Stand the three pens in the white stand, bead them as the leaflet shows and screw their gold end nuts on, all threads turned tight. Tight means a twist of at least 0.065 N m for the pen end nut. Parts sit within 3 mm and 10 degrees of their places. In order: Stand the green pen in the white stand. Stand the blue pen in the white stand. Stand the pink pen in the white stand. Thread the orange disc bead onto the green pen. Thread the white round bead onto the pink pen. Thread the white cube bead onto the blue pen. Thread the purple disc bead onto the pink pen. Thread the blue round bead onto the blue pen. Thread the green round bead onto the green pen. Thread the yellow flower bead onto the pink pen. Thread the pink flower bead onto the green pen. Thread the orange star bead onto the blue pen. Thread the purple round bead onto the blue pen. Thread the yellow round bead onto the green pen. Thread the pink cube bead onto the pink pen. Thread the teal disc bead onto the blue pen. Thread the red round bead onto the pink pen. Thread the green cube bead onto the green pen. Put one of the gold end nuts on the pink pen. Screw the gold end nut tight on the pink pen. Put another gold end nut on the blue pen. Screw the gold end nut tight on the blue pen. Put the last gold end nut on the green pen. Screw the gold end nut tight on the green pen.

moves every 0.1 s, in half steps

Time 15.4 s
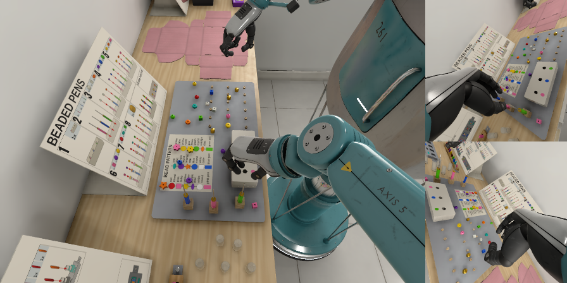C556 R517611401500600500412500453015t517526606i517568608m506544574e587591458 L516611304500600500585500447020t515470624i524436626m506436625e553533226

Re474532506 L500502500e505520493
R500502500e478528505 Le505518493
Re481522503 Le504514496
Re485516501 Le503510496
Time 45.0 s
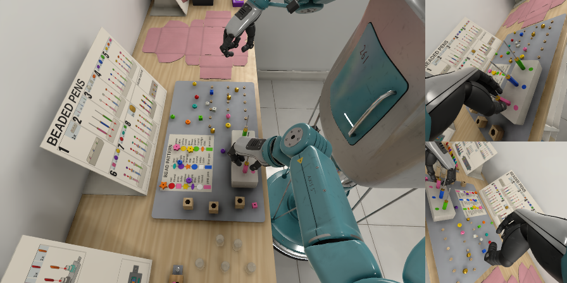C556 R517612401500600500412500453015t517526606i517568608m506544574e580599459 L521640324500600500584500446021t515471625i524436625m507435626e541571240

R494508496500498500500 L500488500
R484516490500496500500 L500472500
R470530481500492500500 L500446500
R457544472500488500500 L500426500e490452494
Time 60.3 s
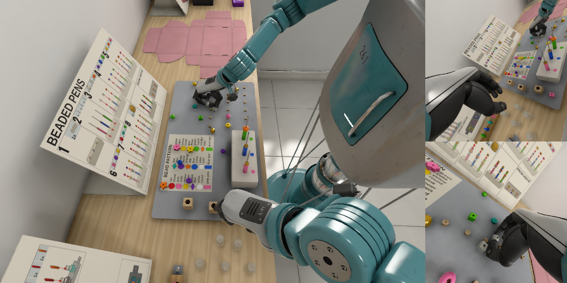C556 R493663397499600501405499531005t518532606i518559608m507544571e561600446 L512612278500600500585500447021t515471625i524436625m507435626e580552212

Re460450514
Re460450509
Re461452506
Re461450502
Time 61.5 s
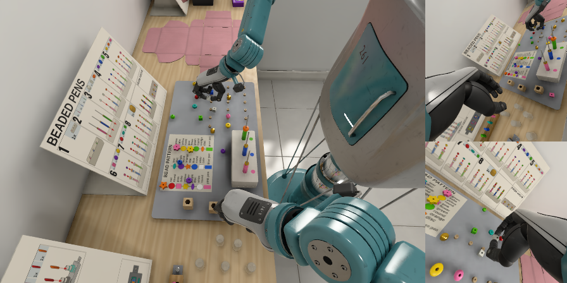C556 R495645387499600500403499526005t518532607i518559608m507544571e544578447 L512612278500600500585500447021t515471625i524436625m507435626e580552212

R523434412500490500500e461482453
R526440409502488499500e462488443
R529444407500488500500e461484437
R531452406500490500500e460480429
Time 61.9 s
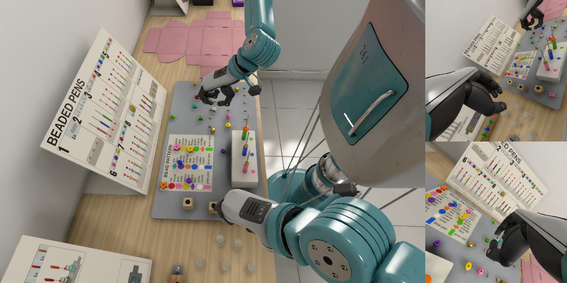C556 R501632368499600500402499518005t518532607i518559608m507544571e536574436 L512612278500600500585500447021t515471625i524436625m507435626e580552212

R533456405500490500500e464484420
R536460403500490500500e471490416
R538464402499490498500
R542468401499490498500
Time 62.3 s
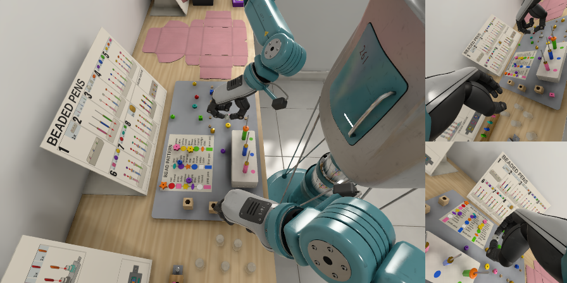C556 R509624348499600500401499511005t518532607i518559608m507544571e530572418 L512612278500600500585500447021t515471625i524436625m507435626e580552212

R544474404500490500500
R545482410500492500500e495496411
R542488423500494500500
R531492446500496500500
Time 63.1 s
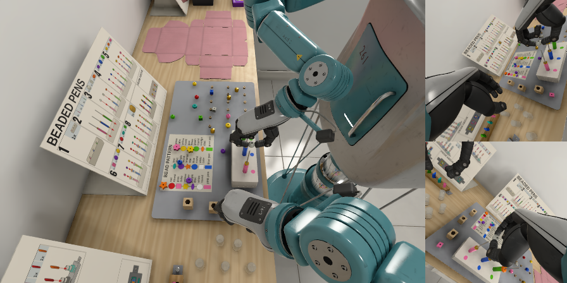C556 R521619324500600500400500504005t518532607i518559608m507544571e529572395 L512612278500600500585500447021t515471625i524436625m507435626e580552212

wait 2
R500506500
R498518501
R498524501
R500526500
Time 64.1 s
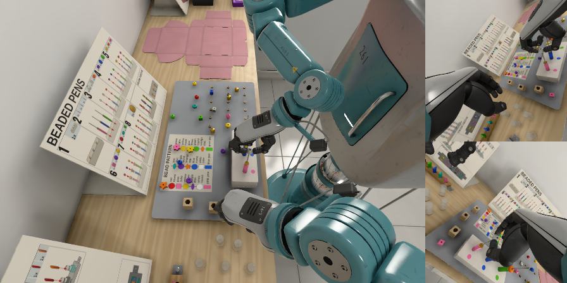C556 R521627324500600500400500504005t518532607i518559608m507544571e531577395 L512612278500600500585500447021t515471625i524436625m507435626e580552212

R500548500e522552504
R500550500e524550504
R500544500e522544504
R502532499e520532504
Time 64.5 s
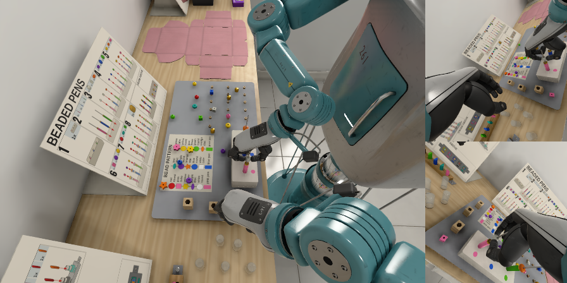C556 R521636324500600500400500504005t518532607i518559608m507544571e536588396 L512612278500600500585500447021t515471625i524436625m507435626e580552212

R500520500i500499500e512520501
Rt500499500i500501500
hold
Rt500498500i500502499
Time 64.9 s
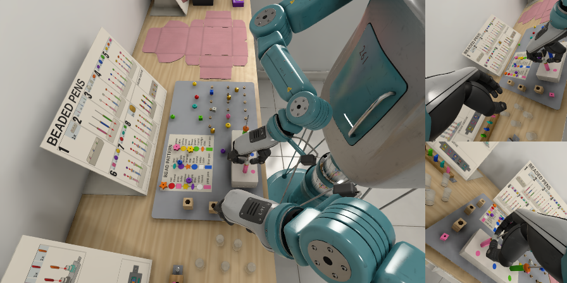C556 R521640324500600500400500504006t518531607i518560609m507544571e537590396 L512612278500600500585500447021t515471625i524436625m507435626e580552212

Rt500497501i500502500
Rt500496500i500504500
Rt500496500i499506500m500500501
Rt500498499m500500502
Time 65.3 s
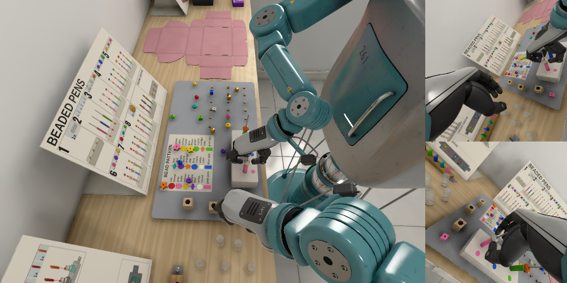C556 R521640324500600500400500504012t518527607i518564608m507543571e537590396 L512612278500600500585500447021t515471625i524436625m507435626e580552212

Rm500500503
hold
hold
R500488500
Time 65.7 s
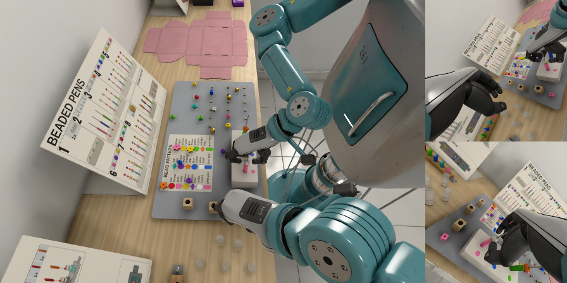C556 R521639324500600500400500504014t518527606i517567608m507543574e537590396 L512612278500600500585500447021t515471625i524436625m507435626e580552212

R500472500
R500448500
R500428500
R499420507500496500500e477456503
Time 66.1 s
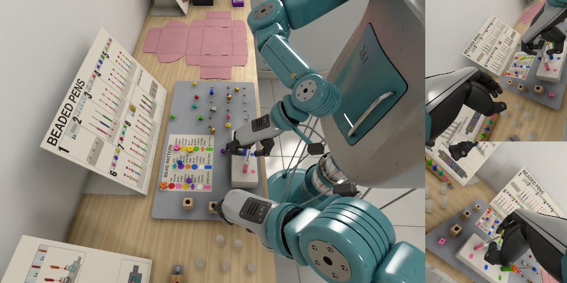C556 R521627324500600500400500504014t518527606i517567608m507543574e536587396 L512612278500600500585500447021t515471625i524436625m507435626e580552212

R496424518500490500500t500499500i500501499e469440518
R488440542502484499500e471444550
R479458564502478499500e483462582
R470486582500474500500e497478614
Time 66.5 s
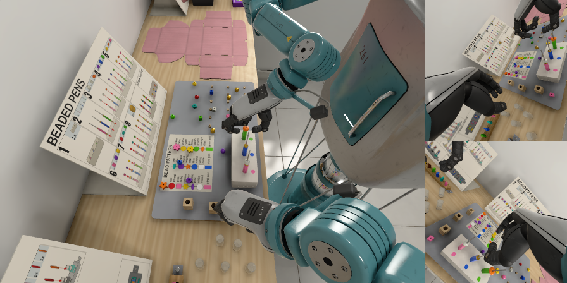C556 R518616332499600500400499493015t518526606i517568607m507543574e530576406 L512612278500600500585501447021t515471625i524436625m507435626e580552212

R464514594500470500500e512488631
R464536597500470500500e529496633
R466550593500470500500e541498625
R469558590502470499500
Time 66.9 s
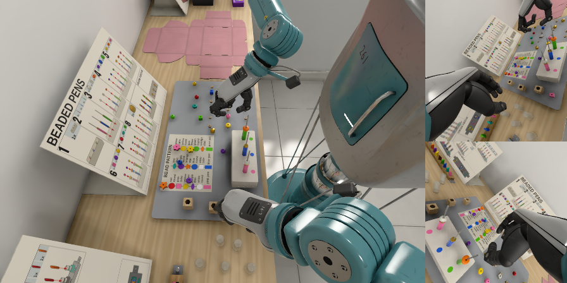C556 R510624355499600500405499468016t518526606i517568607m507543574e535575433 L512612278500600500585501447021t515471625i524436625m507435626e580552212

R470562587500468500500
R471566584500468500500
R474570582499470498500
R475570580499470498500
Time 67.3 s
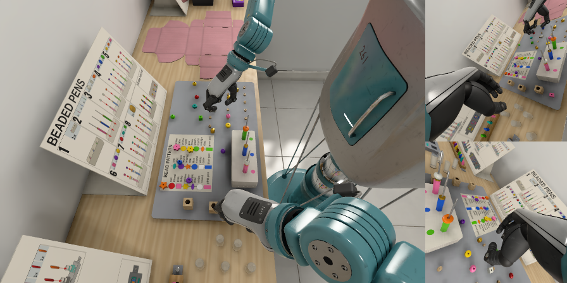C556 R504638372500600500415500448016t518526606i517568607m507543574e546575452 L512612278500600500585501447021t515471625i524436625m507435626e580552212

R476572577500470500500e535488543
R479568573498472501500
R481560565498476501500
R488544547500486500500
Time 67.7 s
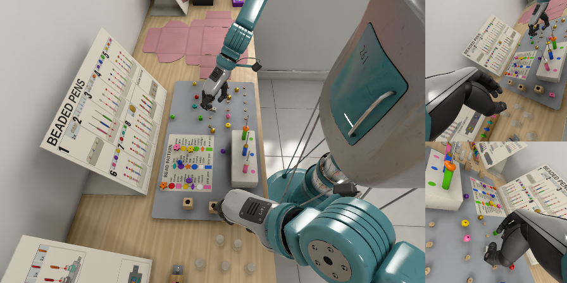C556 R500652387500600500426500433016t518526606i517568607m507543574e552572459 L512612278500600500585501447021t515471625i524436625m507435626e580552212

R492526529500494500500
R496512511
hold
R500500500
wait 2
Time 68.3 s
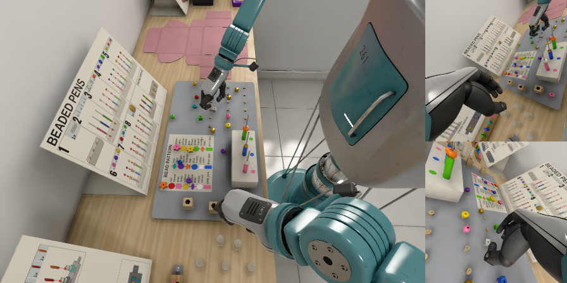C556 R499655390500600500427500431016t518526606i517568607m507543574e553572459 L512612278500600500585500447021t515471625i524436625m507435626e580552212

R502508499499500503500
R502520499
R501532502499502503500
R500536500
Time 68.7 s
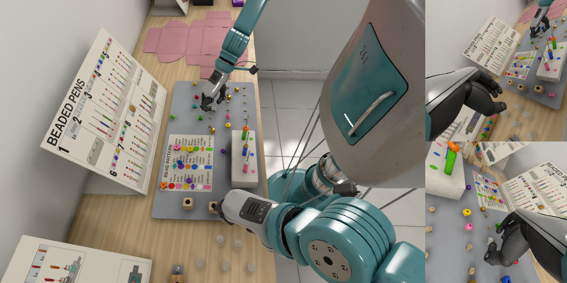C556 R499658390498600499427498432016t518526606i517568607m507543574e553575459 L512612278500600500585500447021t515471625i524436625m507435626e580552212

R502532499498502501500
R500522500
hold
R500504500
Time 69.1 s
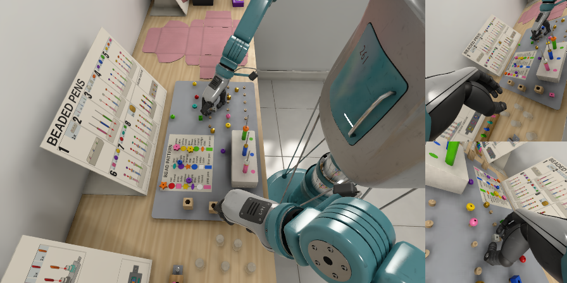C556 R499663390498600498426498433016t518526606i517568607m507543574e554578457 L512612278500600500585500447021t515471625i524436625m507435626e580552212

hold
Rt500505500i501496500
hold
Ri500496500
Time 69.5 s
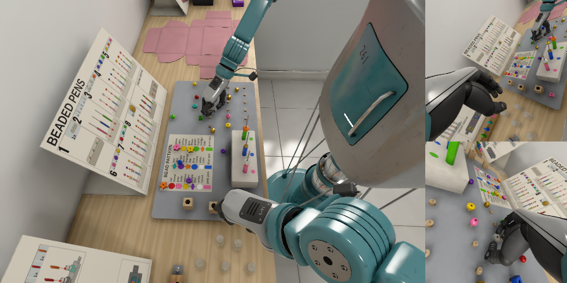C556 R499663390498600498426497433011t518529606i518566607m507543574e554579457 L512612278500600500585500447021t515471625i524436625m507435626e580552212

Ri500496500
Rt500501500i500496500
Rt500502500i501496500
Rt500503500i501496500
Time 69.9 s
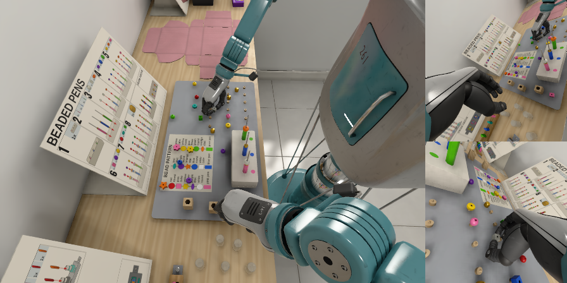C556 R499663390498600498426497433007t518531606i518562607m507543574e554579457 L512612278500600500585500447021t515471625i524436625m507435626e580552212

Rt500503500i500496500
Rt500503500i500496500
Rt500499500i500499500
Rt500499499m500500499
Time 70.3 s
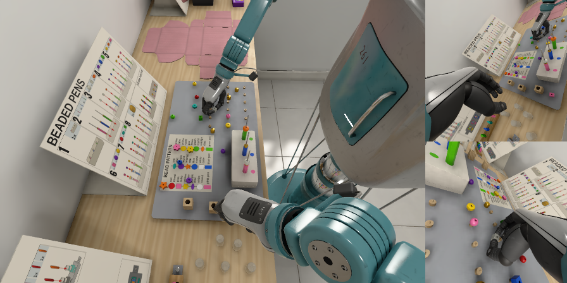C556 R499663390498600498426497432003t518533607i518559608m507543574e554579457 L512612278500600500585501447021t515471625i524436625m507435626e580552212

Ri500500499m500500498
Rt500502499i500498499m500500497
hold
hold
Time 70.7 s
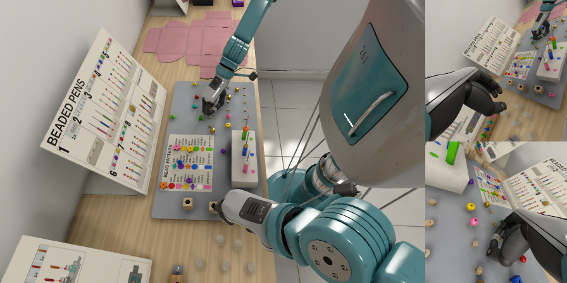C556 R499663390498600498426497433003t518533606i518558608m507544571e554579457 L512612278500600500585500447021t515471625i524436625m507435626e580552212

R500490500502500499500
R501476497504502498500
R502458490501510497500
R505444479501518497500e498486505
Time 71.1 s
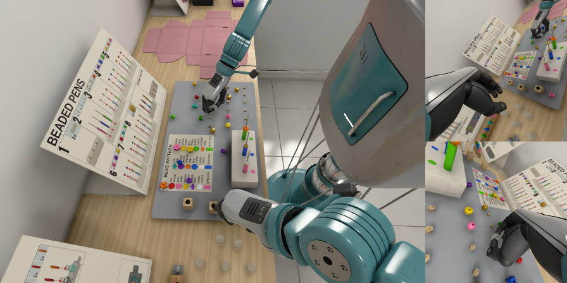C556 R499660389499600500425499434003t518533606i518558608m507543571e554577458 L512612278500600500585500447021t515471625i524436625m507435626e580552212

R513430464502526499500
R519422448500532500500
R523422439500534500500
R526424436500534500500
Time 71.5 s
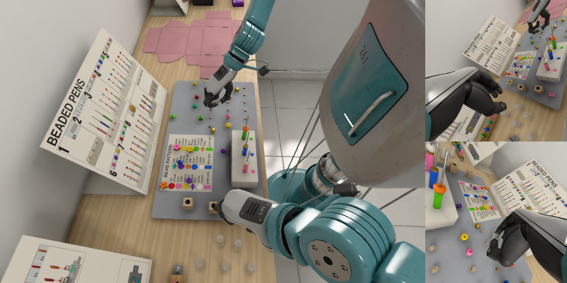C556 R503643379500600500412500453003t518533606i518558608m507543571e552577457 L512612278500600500585500447021t515471625i524436625m507435626e580552212

R528428432500534500500e456506448
R531432428500534500500e448506432
R533436423502534499500e443510414
R534444420502536499500e444512398
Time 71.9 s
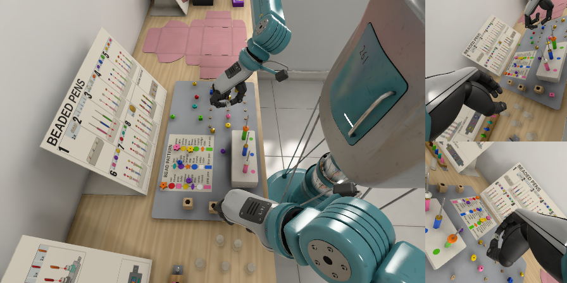C556 R510628364500600500403500476003t518533606i518558608m507543571e542579443 L512612278500600500585500447021t515471625i524436625m507435626e580552212

R536452417502536499500e449512385
R538460416502534499500e458514376
R537472419502532499500e468508378
R536484428500528500500e476492391
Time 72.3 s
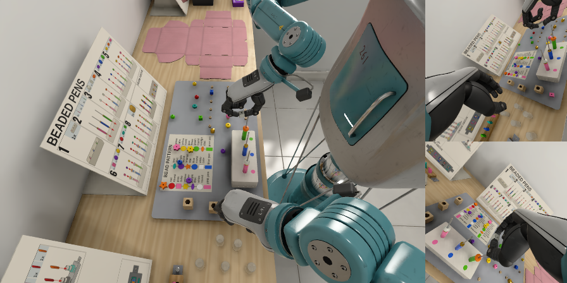C556 R518619346500600500400500501003t518533606i518558608m507543571e533581418 L512612278500600500585500447021t515471625i524436625m507435626e580552212

R525494447501520502500e486484422
R515500468501512502500e492486453
hold
R503502496
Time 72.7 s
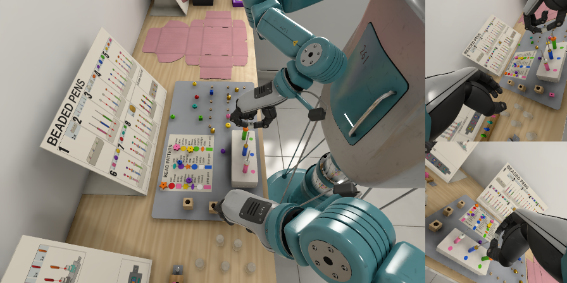C556 R522619338499600500401499512003t518533606i518558608m507543571e531579406 L512612278500600500585500447021t515471625i524436625m507435626e580552212

R500500500
hold
hold
R498510501499502498500e498498501
R498522501499504498500e498498501
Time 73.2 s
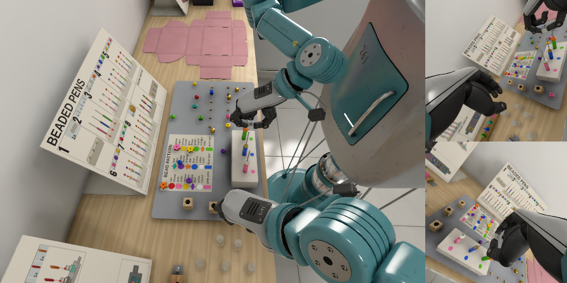C556 R522619338499600500401499512003t518533606i518558608m507543571e531578406 L512612278500600500585500447021t515471625i524436625m507435626e580552212

R498528501e498498501
R498526501500502500500e498496501
R499526503e501502502
R500524500e504508503
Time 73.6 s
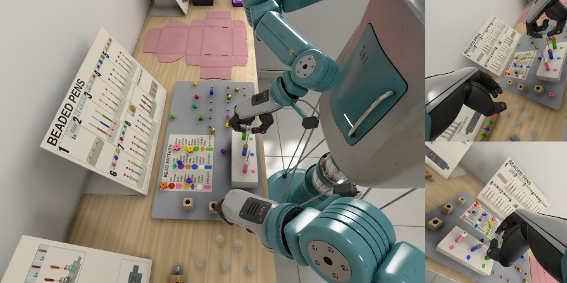C556 R521625339500600500401500514003t518533606i518558608m507543571e531578407 L512612278500600500585500447021t515471625i524436625m507435626e580552212

R500534500e507514501
R500542500
R500548500
R500548500
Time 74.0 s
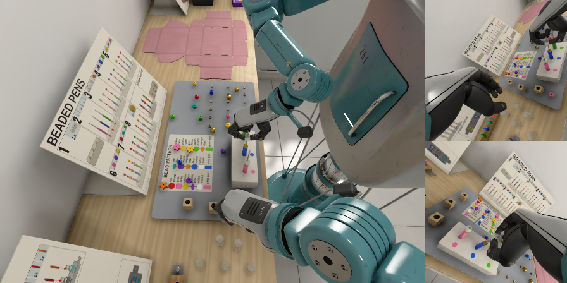C556 R521634339500600500401500514003t518533606i518558608m507543571e533582407 L512612278500600500585501447021t515471625i524436625m507435626e580552212

R500540500
R500530500
R500516500t500501500i500499500
Rt500499500i500501500
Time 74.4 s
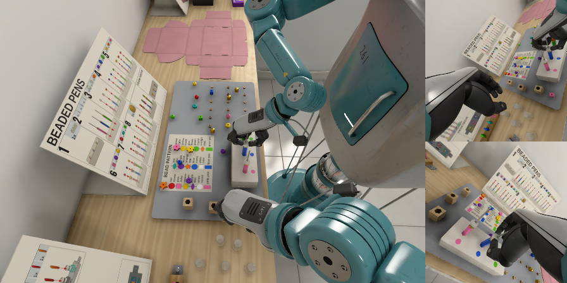C556 R521640339500600500401500514003t518533606i518558608m507543571e534585407 L512612278500600500585500447021t515471625i524436625m507435626e580552212

Rt500498500i500502500
Rt500497501i500502500
Rt500497500i500503500
Rt500496500i499506500m500500501
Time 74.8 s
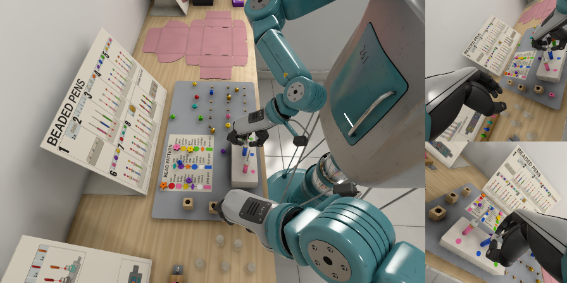C556 R521640339500600500401500514007t517530607i518561608m507543571e534585407 L512612278500600500585500447021t515471625i524436625m507435626e580552212

Rm500500502
Rm500500503
hold
hold
hold
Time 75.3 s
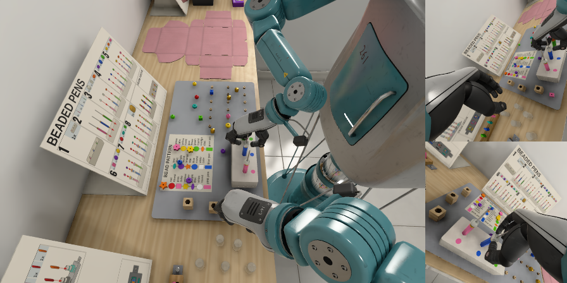C556 R521640339500600500401500514013t518527606i517566608m507543574e534585407 L512612278500600500585500447021t515471625i524436625m507435626e580552212

R500488500
R500474500
R500452500e487474497
R497432499e483466497
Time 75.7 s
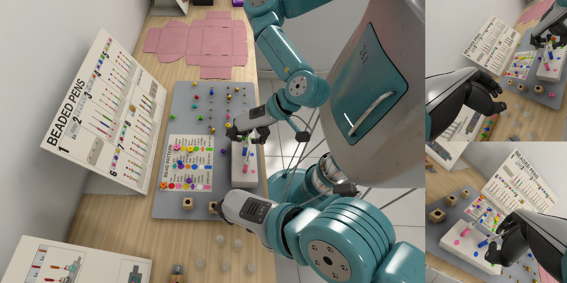C556 R521635339500600500401500514013t518527606i517566608m507543574e533583407 L512612278500600500585500447021t515471625i524436625m507435626e580552212

R496424497e480456496
R490426498t500498500i500502500e477438494
R471438496e476422496
R451458491500498500500e482434500
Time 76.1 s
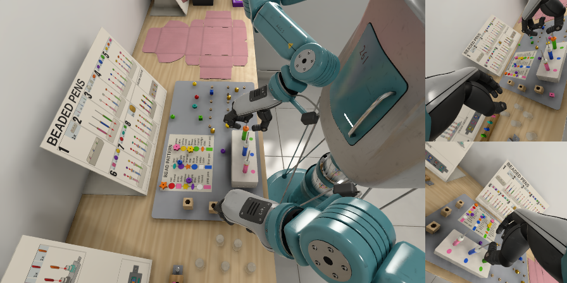C556 R519621338500600500401500514014t518526606i517567608m507543574e528570406 L512612278500600500585501447021t515471625i524436625m507435626e580552212

R428488485500488500500e491462504
R415514478499478498500e497490508
R413540474500472500500e504516504
R419560473500470500500e507528496
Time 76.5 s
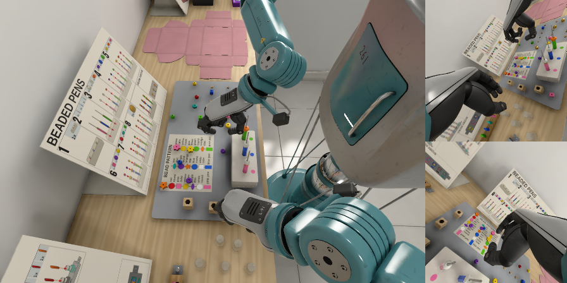C556 R502621334501600500400501501016t518525606i517568608m507543574e527566407 L512612278500600500585500447021t515471625i524436625m507435626e580552212

R429574471498470501500e508530489
R436580472499470503500e509532482
R444586470499468503500e510536475
R452588471498470501500
